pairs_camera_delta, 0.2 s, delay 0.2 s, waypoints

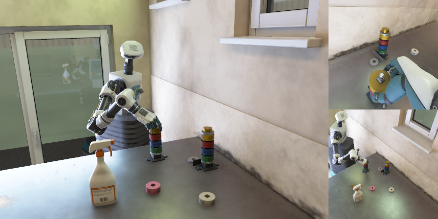R -50 98 1459, 31 74 60, 79 15 -59, 39, tips 16 9 124, 15 82 125, 6 45 63, -10 43 56, -22 42 50. Base. Camera 665, -3 -96 -27

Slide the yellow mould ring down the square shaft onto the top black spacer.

position x=+0 y=+0 z=+0 grip=+5 thumb thumb_x=+0 thumb_y=-4 thumb_z=+0 index index_x=+1 index_y=+4 index_z=+0 middle middle_x=+0 middle_y=+0 middle_z=+0 ring ring_x=+0 ring_y=+0 ring_z=+0 little little_x=+1 little_y=-1 little_z=+1 | base forward=+0 left=+0 turn_left=+0.0
